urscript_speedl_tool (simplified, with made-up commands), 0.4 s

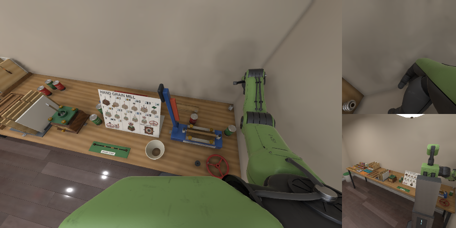R 496 567 552, 36 93 -8, 24 -1 97, 29, tips 15 17 124, 15 78 125, 6 43 74, -10 40 66. Base. Head 0 58. Camera 803, 0 85 53, 100 0 0

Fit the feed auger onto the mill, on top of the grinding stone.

speedl(in_tool([0.017, 0.000, 0.043, 0.00, 0.00, 0.00]), a=5)
rq_move(179)
set_thumb([0.000, 0.000, 0.000])
set_index([0.000, 0.000, 0.000])
set_middle([0.000, 0.000, 0.000])
set_ring([0.000, 0.000, 0.000])
set_base([0.000, 0.000, 0.000])
set_head([0.00, 0.00])
